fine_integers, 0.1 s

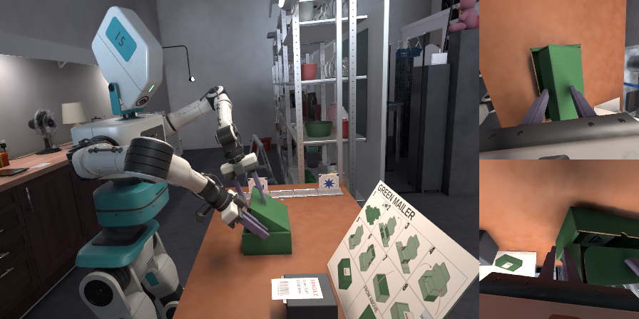R 501 -103 90, 64 23 -73, -15 97 17, 16. L 471 30 146, 32 0 -95, 95 1 32, 55. Base. Camera 550 -1011 552, -11 97 -23, 99 10 -8
50051,-10305,8966,-1079,24038,2830,1643,47100,2991,14569,20359,20609,3343,5520,0,0,0

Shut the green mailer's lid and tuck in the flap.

49753,-10393,7715,-1128,24336,2652,1630,47331,3027,14289,20281,20552,3459,5491,4,1,0
